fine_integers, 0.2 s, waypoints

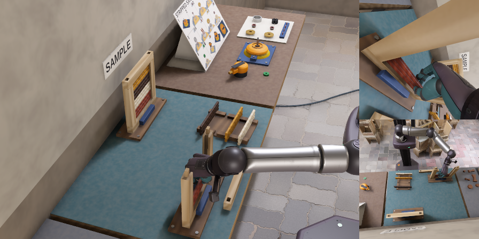R 564 403 925, 2 -47 -88, 100 1 2, 6, tips 15 35 124, 24 56 126, 7 56 125, -9 40 62, -20 38 55. Base. Camera 221 1467 1999, 29 -75 -60, -94 -34 -2
56416,40275,92520,19296,19412,-4652,591,1483,3498,12368,2385,5578,12559,655,5601,12486,-946,3973,6223,-2039,3802,5492,0,0,0

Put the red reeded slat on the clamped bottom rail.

56411,40283,92593,19300,19418,-4654,1001,1487,3185,12372,2388,5874,12556,652,5896,12484,-961,3992,6225,-1992,3793,5470,8,10,1
